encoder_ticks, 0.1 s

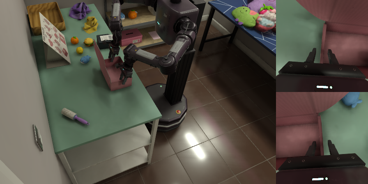R joints 85 38 -105 107 -67 -24 -25, 487 -133 859, 29 0 -96, 0 -100 0, 40. L joints 76 40 -94 106 -72 -29 -28, 488 131 860, 30 0 -95, 0 -100 0, 40. Torso joints 740. Base. Camera 878 1194 2015, -29 -60 -75, -92 40 4
3018,2485,856,3261,1290,1771,1769,40,2915,2498,984,3248,1225,1716,1733,40,740,0,0,2048

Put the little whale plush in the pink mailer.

3055,2498,881,3304,1234,1800,1809,40,3009,2501,935,3297,1205,1775,1798,40,739,0,0,2048
